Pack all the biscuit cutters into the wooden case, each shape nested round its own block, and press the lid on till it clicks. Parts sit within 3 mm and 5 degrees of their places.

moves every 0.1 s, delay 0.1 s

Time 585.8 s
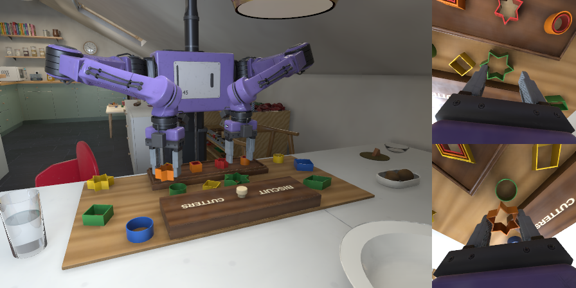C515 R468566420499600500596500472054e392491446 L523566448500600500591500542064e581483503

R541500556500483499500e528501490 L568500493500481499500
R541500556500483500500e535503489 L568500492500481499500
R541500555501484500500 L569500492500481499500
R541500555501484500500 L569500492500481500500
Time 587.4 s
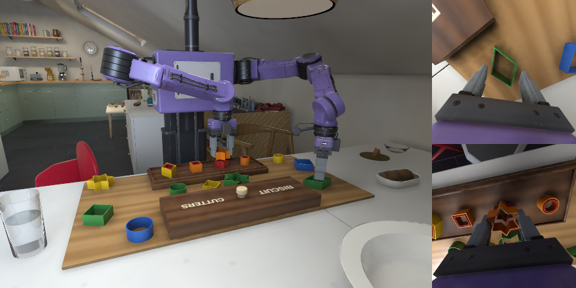C515 R507570472500600500594500535054e432492441 L585576442500600500538500592064e597490519

R500503500 L499509500
R500507500 L499517500500500500497
R501514500 L499521500
R501519500 L500518500
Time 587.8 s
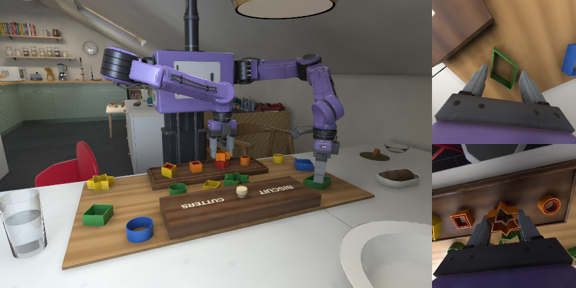C515 R507572472500600500594500535054e433494441 L585581442500600500539500592061e596492518

R500520500e502515500 L500512500500500500497e499505499
R499518500 L500506500e500506499
R499513500 L499502500500500499497
R500507500499501499510
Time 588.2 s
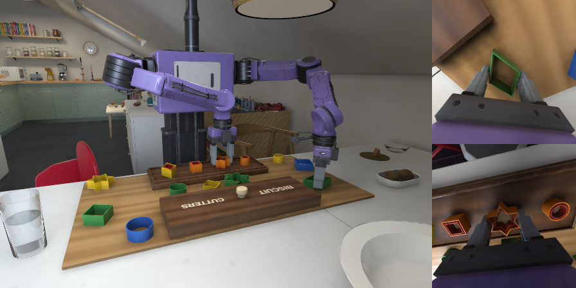C515 R507578472499600500594500535054e433497441 L585584442500600500539500592055e596494518

L500500500500500500497
R500498501500500500500 L500496500
R500487500 L500485500500500500497
R498476499 L498471500500501500500
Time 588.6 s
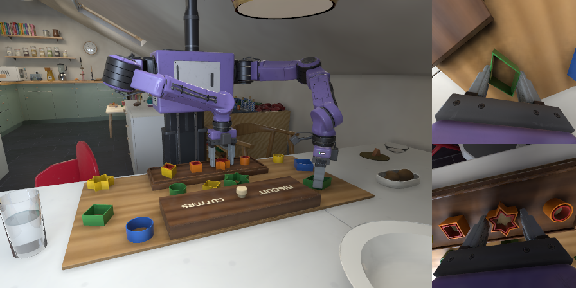C515 R507578472500600500594500535064e433498441 L584582442500600500538500592051e596494518

R488468496500502500500 L489458501500506500500
R475467493500504500500 L477453503500513500500
R460476489500505500500 L459462505500517500500
R450487486500505500511 L444476507500519500500
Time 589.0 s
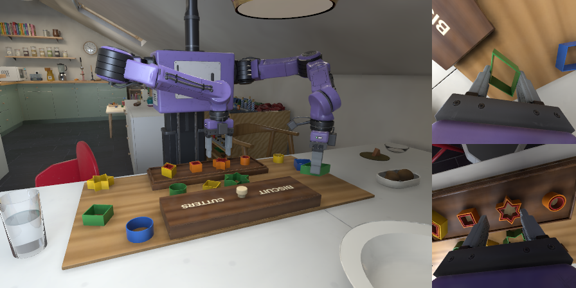C515 R501568470500600500595500531064e425491440 L578568442500600499549501587051e597486520

R444495484500506500500 L435490508501519500500
R443498483500506500500e435498509 L432496508500519500500
R442500483500506501500 L432499509500519500500
R442500483500505501500 L432500509500519500500
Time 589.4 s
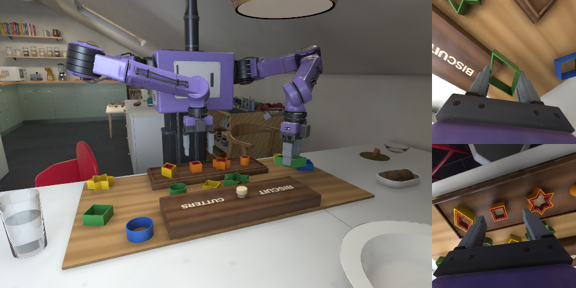C515 R482566464501600500597499525075e403490442 L556566445500600500567500574051e593483515

R442500483500505501500 L431500509500519500500
R442501483500505501500 L431500508500519501500
R442501483500506501500 L431500508500519501500
R442501483500506501500 L432500509501519501500
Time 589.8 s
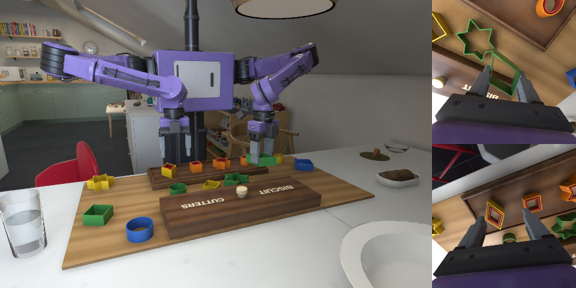C515 R462566458501600500598499519075e381489452 L532566447500600500582500557051e585482506

R442500483500506501500e442514549 L432500509500519500500
R442500483500506501500e448517553 L432500509500519500500
R442501483500506501500 L431500508500519500500
R442501483500505501500 L431499508500519501500
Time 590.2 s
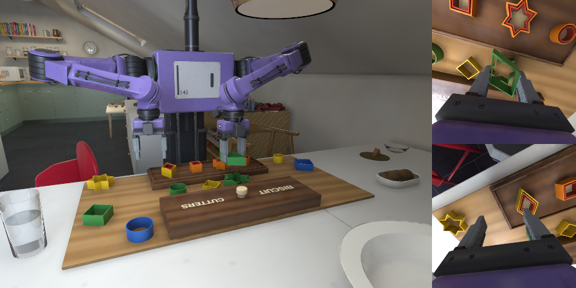C515 R443566452501600500599499512075e362494469 L509566450501600500593499537051e572482497

R442501482500505501500 L432500508500519501500
R442501483500505501500 L432500509500519501500
R442502483500506501500 L432500509500519501500
R443505483500506501500 L432499509500519501500
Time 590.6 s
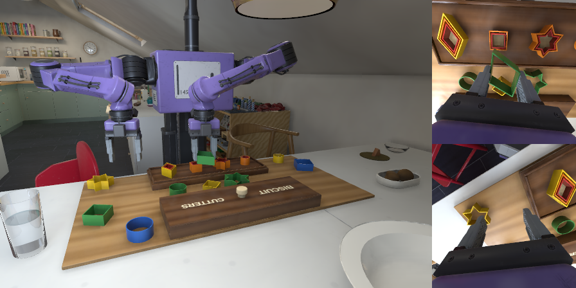C515 R424566446501600500600499506075e352501489 L486566452500600500599500516051e556483489

R450513485500506501500 L436500508500519500500
R460521488500506501500 L442503508499519500500
R475525493500506501500 L456509506499519501500
R487524496500505501500 L470513504500518501500
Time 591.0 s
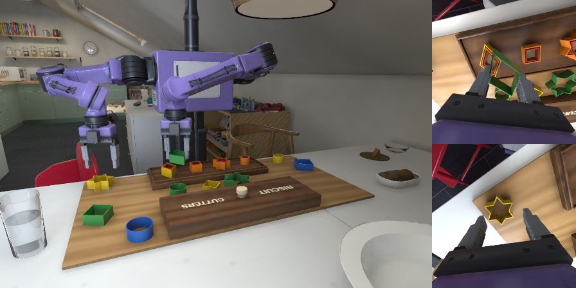C515 R409572441501600500600499499075e350504499 L465567455501600500600499493051e539486486

R495517499 L485511501500513501500
L494506500
R500503500500501500500
hold
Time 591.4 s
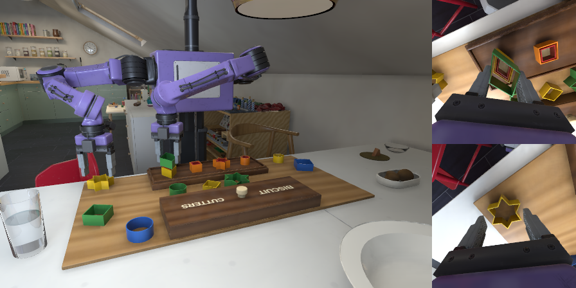C515 R408576441500600500600500496075e350504499 L461570455500600500598500482051e535488485

hold
hold
R501508500 L500503501
R502516500499500500497 L499507501
R501520501 L499514501
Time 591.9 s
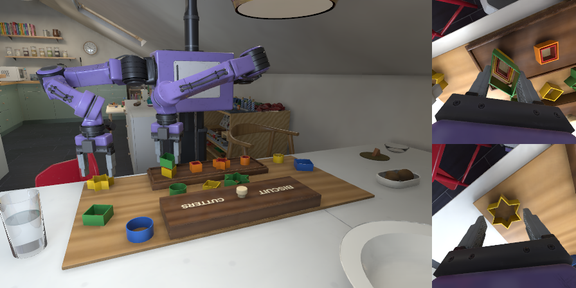C515 R408577441500600500600500496075e350504498 L461570455500600500598500482051e535488485

R501517500500500500497 L500518500
R500512500 L500520500
R500507500500500500497 L500518500
L500513500
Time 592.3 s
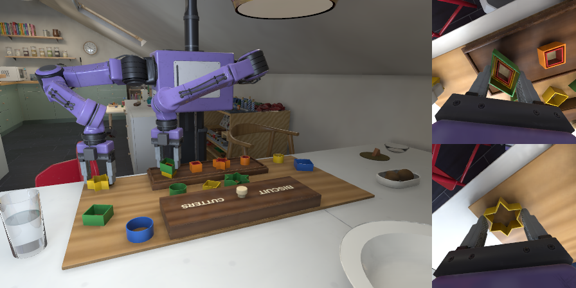C515 R408583441500600500600500496066e350504496 L461576455500600500598500482051e534492485

R500501500500500500497 L500507500500500500511
R501499500
R501496500500500500497 L500497500
R500485500 L501484501
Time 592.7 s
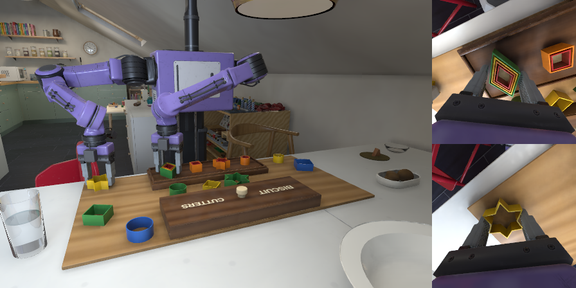C515 R408584441500600500600500496064e350504496 L461579455500600500598500482062e533493485

R501473501 L504471502500499500500
R508460503500498500500 L519466508500497500500
R518454506500496500500 L537469516500494500497
R534462510500495500500 L553480522500492500500
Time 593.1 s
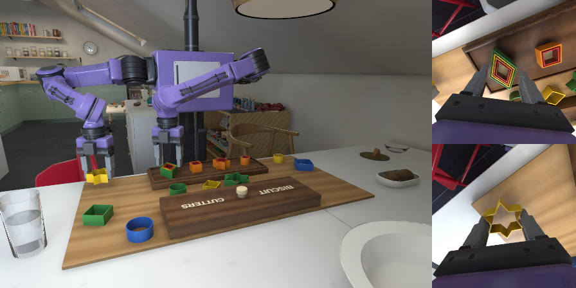C515 R410574441500600500600500497063e350504498 L464570457500600500599500484062e541486486

R548475515500494501500 L562490526500492500500
R557488517500494501500 L565497527501492500500
R561495519500494500500 L566500528501492499500
R562499519501494499500 L566501528501491499500
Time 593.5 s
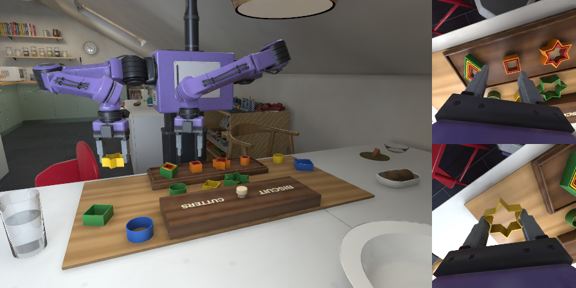C515 R425566446499600499600501504063e354499484 L484566465499600499600501493059e562481492

R562500520500494499500 L567500529501491499497
R562500520500494500500e544477437 L567500529501491500500e558496539
R563501520500493500500 L567500529501492500500
R563501520501493499500 L567501528500492499500
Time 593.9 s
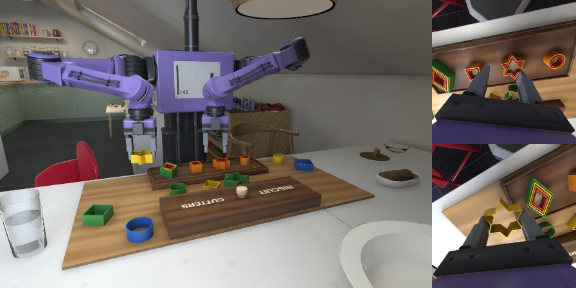C515 R443566452499600499600501510063e363493468 L504566473500600500600500502056e577479501

R563500520501493499500 L566501528500492499500
R563500520501494499500 L566501529501492499500
R563500520500494499500 L566501529501491499500
R564500519500494499500e568502470 L566500529501491500500
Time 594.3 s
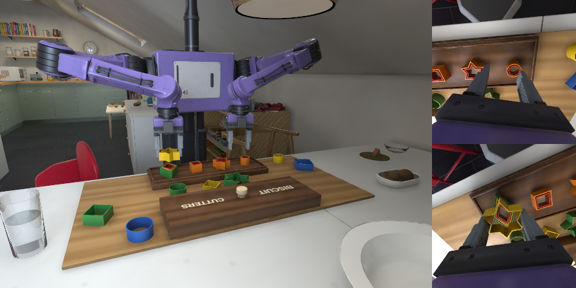C515 R467566459499600500598501518063e391487447 L529566484500600499599500512056e598477525

R564500519500494498500 L566501529501491500500
R564501519500494498500 L566501529501492500500e525521587
R562501519500494499500 L564503529501492499500e517531588
R559502518500494499500 L558510526500492499500
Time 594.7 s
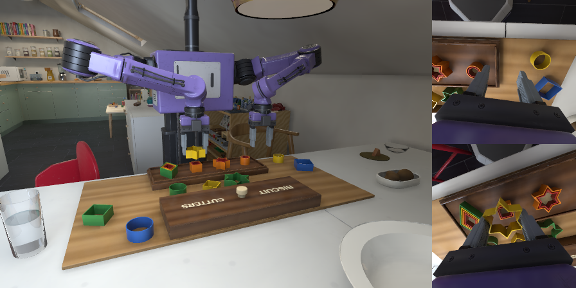C515 R488566466499600500597501525063e415489441 L551566494499600499597501522056e607483555

R553504516500493499500 L550519523501492499500
R540509512500493499500 L534527516501492499500
R526513508501494499500 L520528510501492499500
R513511503 L508521504
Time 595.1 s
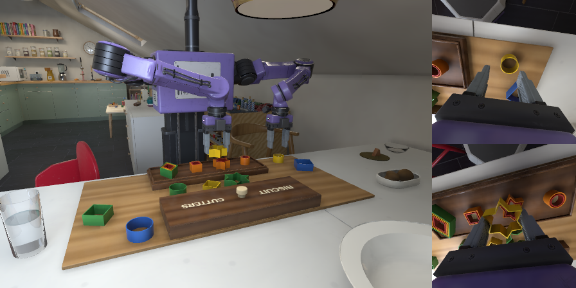C515 R505568472499600499594501533063e431491441 L567572501499600499595501532056e607494571

R505506500500498499500 L503511502
hold
hold
hold
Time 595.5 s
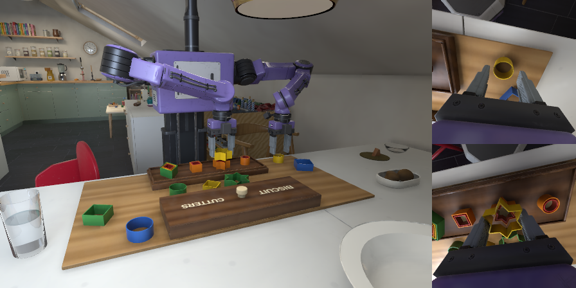C515 R507570472500600500594500535063e432491441 L568576502500600500594500535056e607494571

R500500500
R500502500 L500505499
R500505500 L499513499
R501511500 L499518499500499500497
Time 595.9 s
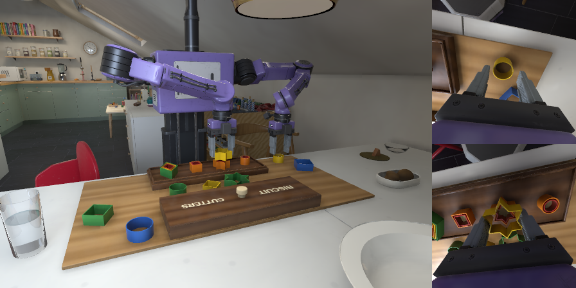C515 R507570472500600500594500535063e433492441 L568577502500600500594500535056e607494570

R501516500 L500518499
R500520499 L500514499500500500497
R500520500 L500509500
R499516500 L500505500500500500497
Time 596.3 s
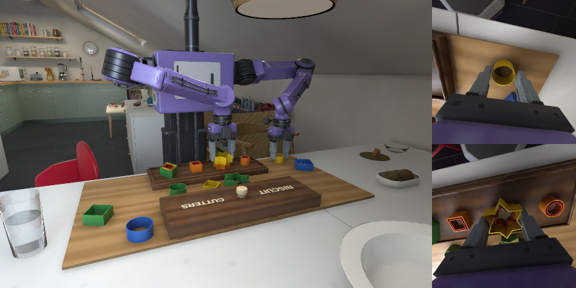C515 R507576472500600500594500535063e434495441 L568583501500600500594500535050e607493566

R500509500
R500504500500500500510 L500500500500500500497
R500501500
R500492500 L500491500500500500497
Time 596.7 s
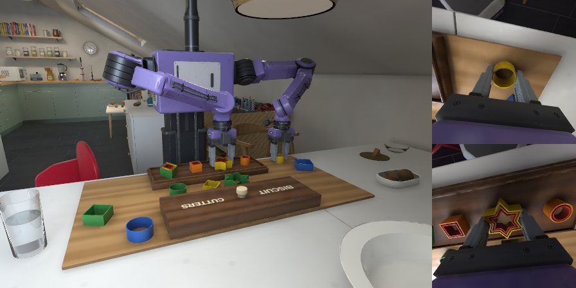C515 R507579472500600500594500535073e434496441 L568584501500600500594500535045e607492566

R500478500 L500477500
R497468490500505500500 L494463497
R493466473500512500500 L483453492
R488473455500519500497 L470457484
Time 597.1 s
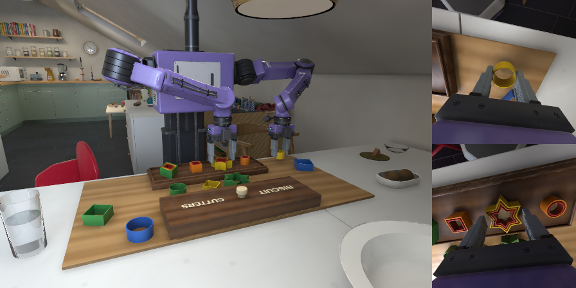C515 R507572471500600500595500533073e431491441 L567576501500600500593500535044e607492569

R486484442500522500500e470496498 L456470475
R484494435500523500497 L445485470
R484500433500524500500 L438495468e484471415
R484506436500524500497 L437500468e477484417
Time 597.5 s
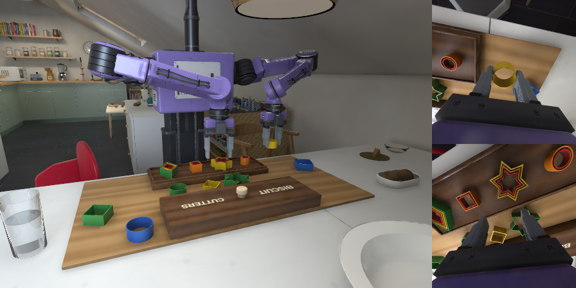C515 R502566451500600500600500508067e421491440 L553566493501600500594499535044e605479546

R486514443500524500500 L440503470e474494426
R489522457500523500497 L449507475
R493528474499523500500 L463512482
R497524488499519500497 L477513489
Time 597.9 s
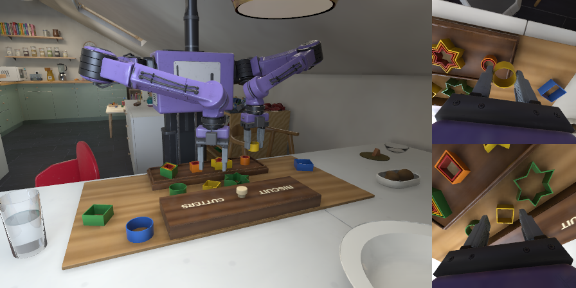C515 R498571433500600501598500480061e418495440 L534567483501600501594499535044e597478523

R500515497499512500500 L489510495
R501505500
hold
hold
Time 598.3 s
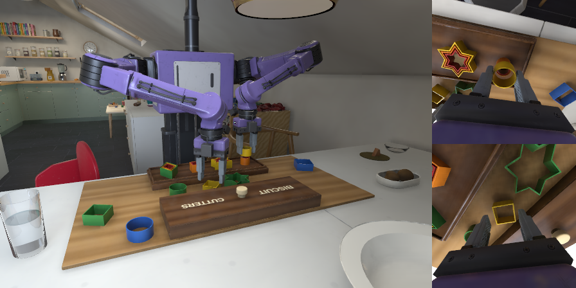C515 R498576431500600500594500466058e418497440 L530570481500600500593500535044e595479520

R500508500
R500516500500500500497
R500520500
R500518500500500500497
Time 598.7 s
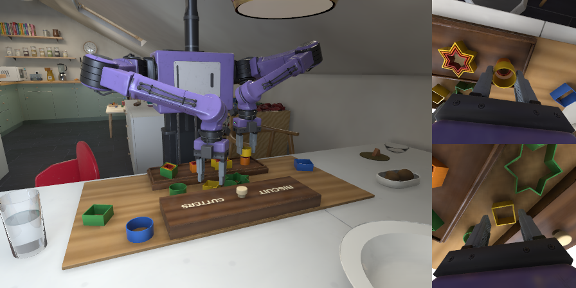C515 R498579431500600500594500466055e419499440 L530570481500600500594500535044e595479520

R500512500
R500507500500500500497
hold
R500501501500500500497
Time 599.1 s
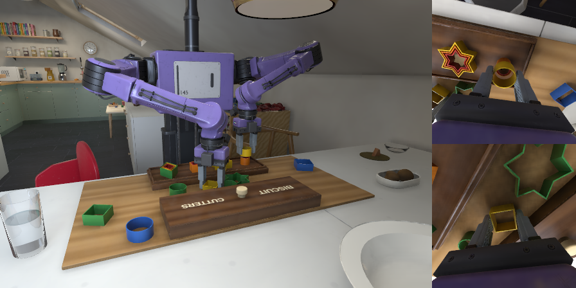C515 R498583431500600500594500466049e419501440 L530570481500600500594500535044e595479520

hold
R500497500500500500497
R500485500
R499471501500499500497
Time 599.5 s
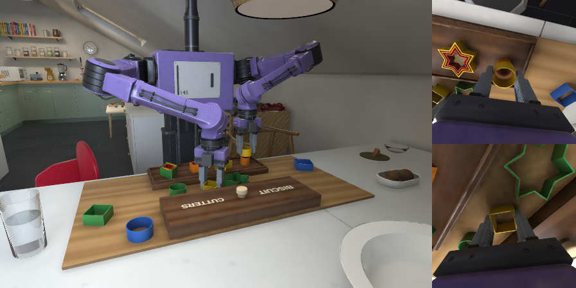C515 R498583431500600500594500466044e419500440 L530570481500600500594500535044e595479520

R496458508500492500500
R492454518500485500500
R486463532500479500500
R481477545500477500500
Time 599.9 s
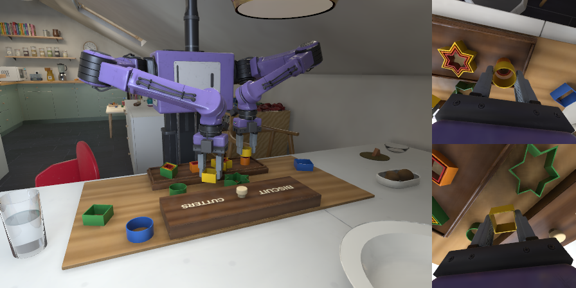C515 R496570435500600500597500476044e415492440 L530570481500600500594500535044e595479520

R477489553500476500500e479491504
R476496555500476501500e479496503
R477501552501476501500
R479504546501476501500
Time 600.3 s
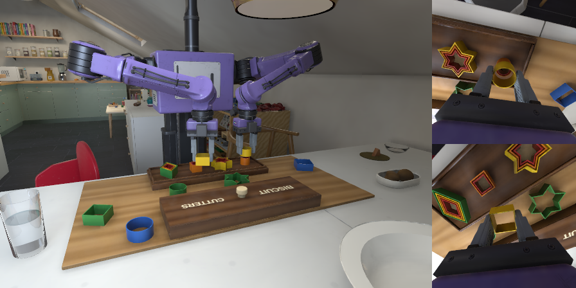C515 R489566452500600499600500504044e408489442 L530570481500600500594500535044e595479520

R485510535501476500500
R490513523501477500500
R495511512500484500500
hold
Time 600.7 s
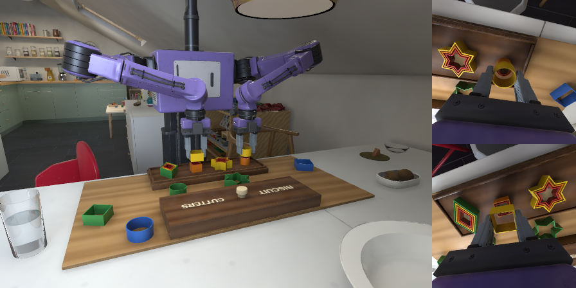C515 R484568462500600500596500528044e406489442 L530570481500600500594500535044e595479520

R500502502500497500500
hold
R500500500
hold
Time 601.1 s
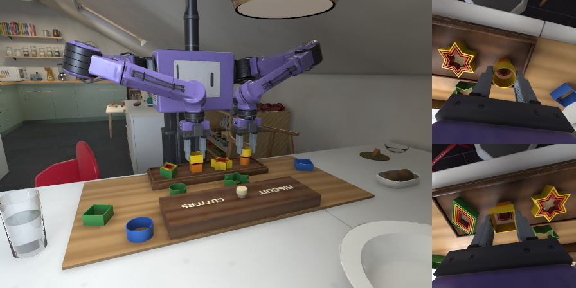C515 R483570464500600500594500535044e406489442 L530570481500600500594500535044e595479520

R500501500 L500501500
R501504500 L499504500
R501510501 L499510500
R501516501 L499516500
R500519500 L500519500
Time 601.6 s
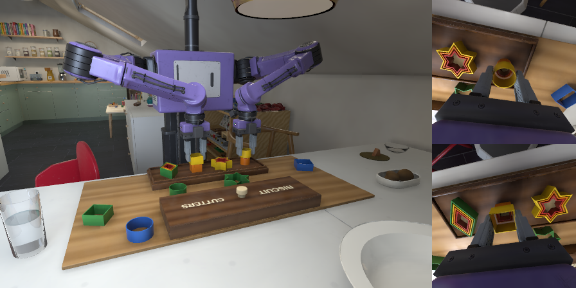C515 R484573464500600500594500535044e407491441 L530573481500600500594500535044e595480519

R500520500 L500520500
R500516500 L500516500
R500510500 L500510500
R500504500500500500511 L500504500499500500510
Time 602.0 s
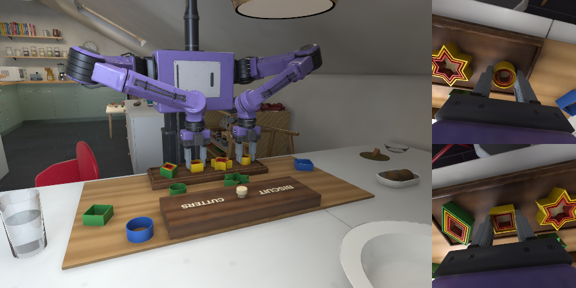C515 R484578464500600500594500535044e408493441 L530578481500600500594500535044e594483517

L500500500
R500491500 L500492501500500500500
R500478500 L500480500
R493468492500502500500 L494471495500501500500
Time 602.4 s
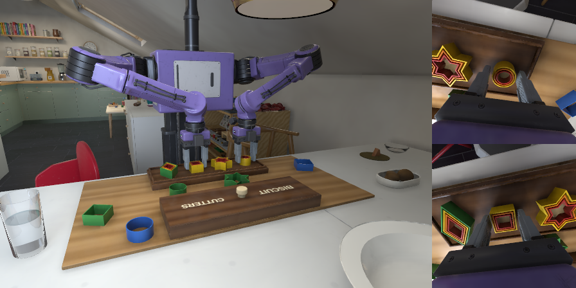C515 R484576463500600500594500535055e408492441 L530576481500600500594500535054e594482517

R481467478500504500500e468484509 L483467485500504500500
R469474463500506500511e456489514 L471473474500506500512e479491478
R461485453500507500500e451494518 L461483463500507500500
R457494448500508500500e453498520 L456492459500507500500
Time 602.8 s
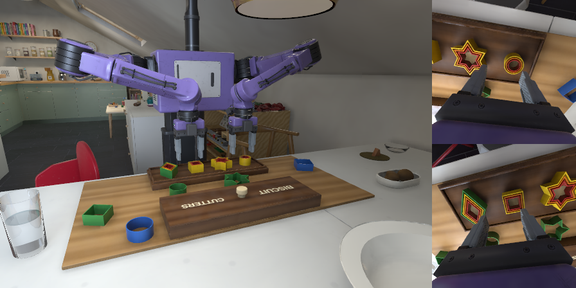C515 R476567453500600500595500530066e395488445 L522567473500600500595500530066e589478512

R456498446500508500500e459501520 L454497457500507500500
R456500446500508501500e465502519 L454499457500507500500
R455500447500508501500 L454500457500508501500
R455501446500508501500 L454500457500508501500
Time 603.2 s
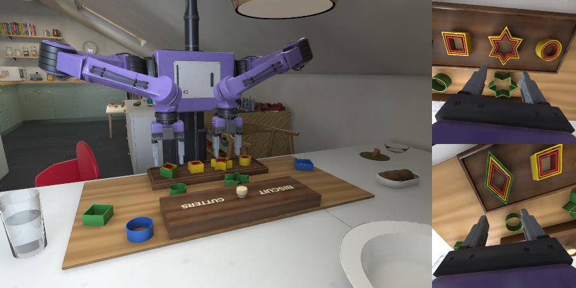C515 R463566437500600500598500522066e384488450 L509566460501600500597499523066e577479501

R455500446500508500500 L454500456499508501500
R455500446499508500500 L454500456499507500500
R455500447499508500500 L454500456499507500500
R455500446499507501500 L454501456499507500500
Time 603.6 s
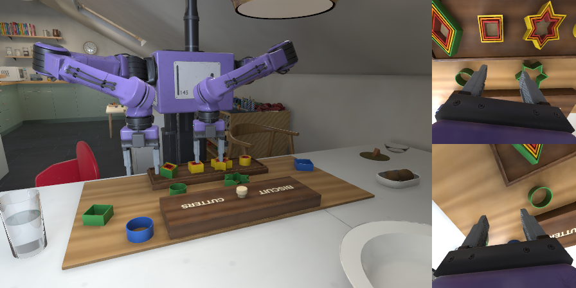C515 R446566416501600500599499511066e375489456 L491566444500600501599500513066e556484489

R456500446500507501500 L454502456499507501500
R458505449500508501500 L458508460499508501500
R463514455500508500500 L464516465499508500500
R472522465499508500500 L474524475499508500500
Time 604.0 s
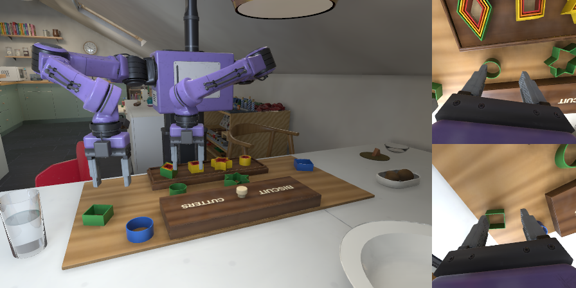C515 R432568398500600501600500502066e375489456 L477568430500600501600500504066e535491485

R483527479499508500500 L485527485499507500500
R492524490499506501500 L495523492498506500500
hold
hold
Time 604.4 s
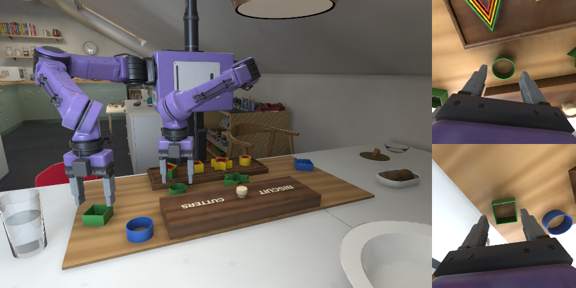C515 R427576393500600500600500495066e378492454 L473576426500600500600500497066e527498485

L501501500
L500500500500500500500
L500500500
R501500500
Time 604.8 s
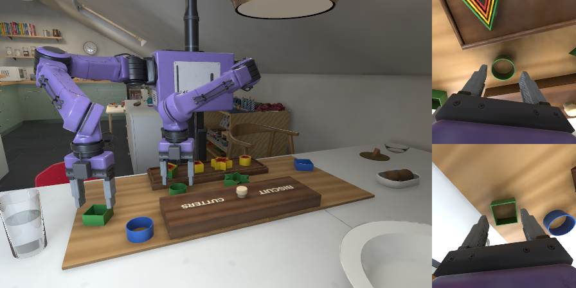C515 R427576393500600500600500495066e378492454 L473576426500600500600500497066e527498485

hold
hold
R501509500 L500509500
R501517500500501500497 L499517500500500500497
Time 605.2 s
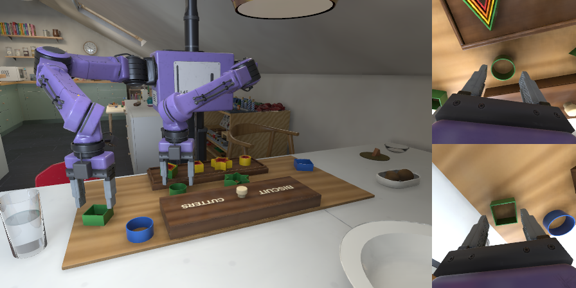C515 R427577393500600500600500495066e378492454 L473577426500600500600500497066e527498485

R501521500 L499521500
R500518500500501500497 L499518500500500500497
R500511500 L500512501
R500506501500500500497e499506500 L500507501500500500497
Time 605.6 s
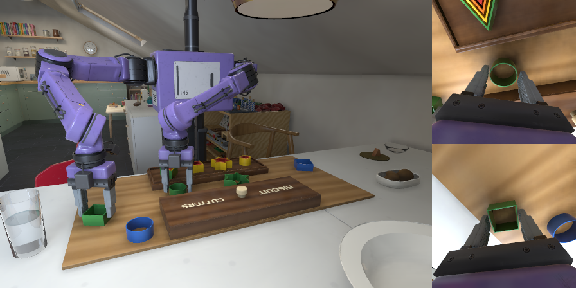C515 R427583393500600500600500494060e379494453 L473583426500600500600500497060e525502486

Le500507500
R500501500500500500497 L500501500500500500497
L500500500
R500497500500500500497 L500496500500500500497
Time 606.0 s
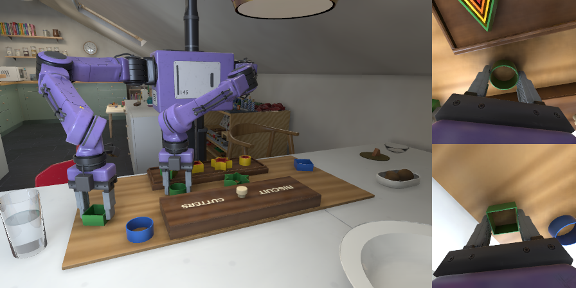C515 R427584393500600500600500494054e379496453 L473584426500600500600500497054e526504486

R501484501 L500486500
R502470502500499500497 L501473501499499500497
R508457509500497500500 L506460505499496500500
R515453519500495500500 L513454512500492500500
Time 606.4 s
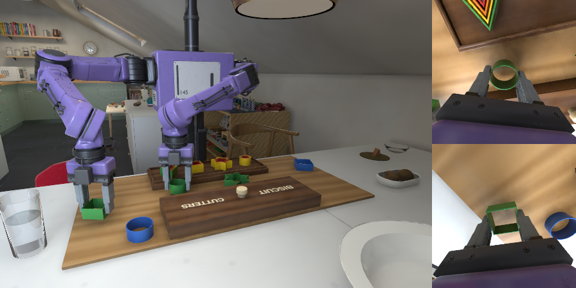C515 R428576393500600500600500495052e377493454 L473577426500600500600500498052e529499485

R527462533500493500500 L525461523500488500500
R536477544500492500500 L536474534501486500500
R542491552500492500500 L543487541501485500500
R544497554501492500500 L546495543501485500500
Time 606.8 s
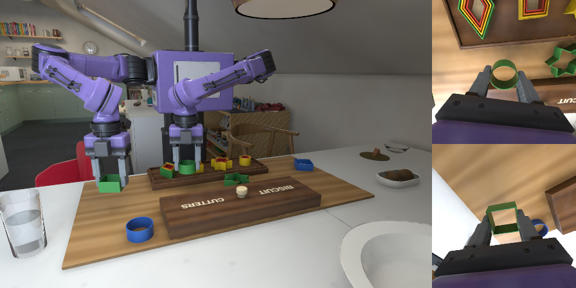C515 R437566404500600499600500503052e375489456 L481567434500600499599500511052e541490485

R544499555501492500500 L547499544501485500500
R544500555501492500500 L547500545501485500500
R544500555500492500500e514501489 L547501545501485500500
R544500555500492500500e519501486 L548501545501484500500
